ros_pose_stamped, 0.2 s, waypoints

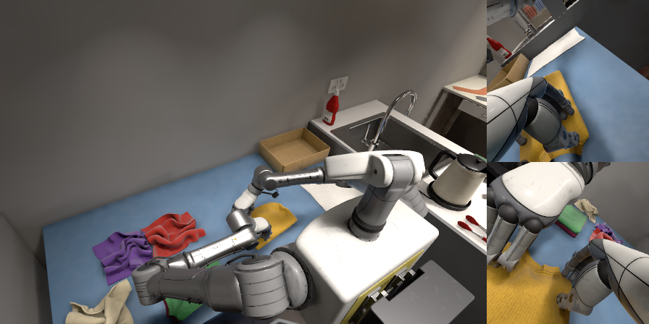R 534 -15 40, -1 4 -100, -14 99 4, 29, tips 15 28 134, 25 74 135, 7 74 135, -11 74 131. L 412 -27 39, 1 -3 -100, -14 99 -3, 31, tips 15 -27 135, 25 -74 136, 7 -74 136, -11 -74 131. Base. Camera -120 446 1081, 63 -42 -66, -52 -85 5
right_pose: {position: {x: 0.5339, y: -0.0154, z: 0.0402}, orientation: {x: 0.072, y: -0.997, z: -0.018, w: 0.004}}
right_gripper: {position: 0.0295}
right_thumb: {thumb_x: 0.0149, thumb_y: 0.0282, thumb_z: 0.1338}
right_index: {index_x: 0.0246, index_y: 0.0736, index_z: 0.1352}
right_middle: {middle_x: 0.0065, middle_y: 0.0741, middle_z: 0.1352}
right_ring: {ring_x: -0.0113, ring_y: 0.0744, ring_z: 0.1311}
left_pose: {position: {x: 0.4121, y: -0.0273, z: 0.0394}, orientation: {x: -0.073, y: 0.997, z: -0.016, w: 0.002}}
left_gripper: {position: 0.0306}
left_thumb: {thumb_x: 0.0147, thumb_y: -0.0272, thumb_z: 0.1345}
left_index: {index_x: 0.0248, index_y: -0.0740, index_z: 0.1355}
left_middle: {middle_x: 0.0066, middle_y: -0.0740, middle_z: 0.1357}
left_ring: {ring_x: -0.0112, ring_y: -0.0745, ring_z: 0.1313}
base: {forward: 0.0000, left: 0.0000, turn_left: 0.000}

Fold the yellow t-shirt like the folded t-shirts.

right_pose: {position: {x: 0.5342, y: -0.0148, z: 0.0373}, orientation: {x: 0.072, y: -0.997, z: -0.018, w: 0.004}}
right_gripper: {position: 0.0298}
right_thumb: {thumb_x: 0.0152, thumb_y: 0.0280, thumb_z: 0.1339}
right_index: {index_x: 0.0251, index_y: 0.0744, index_z: 0.1352}
right_middle: {middle_x: 0.0066, middle_y: 0.0739, middle_z: 0.1351}
right_ring: {ring_x: -0.0113, ring_y: 0.0745, ring_z: 0.1312}
left_pose: {position: {x: 0.4125, y: -0.0280, z: 0.0366}, orientation: {x: -0.073, y: 0.997, z: -0.016, w: 0.002}}
left_gripper: {position: 0.0307}
left_thumb: {thumb_x: 0.0144, thumb_y: -0.0268, thumb_z: 0.1345}
left_index: {index_x: 0.0248, index_y: -0.0746, index_z: 0.1356}
left_middle: {middle_x: 0.0066, middle_y: -0.0745, middle_z: 0.1357}
left_ring: {ring_x: -0.0112, ring_y: -0.0744, ring_z: 0.1314}
base: {forward: 0.0001, left: 0.0000, turn_left: 0.000}
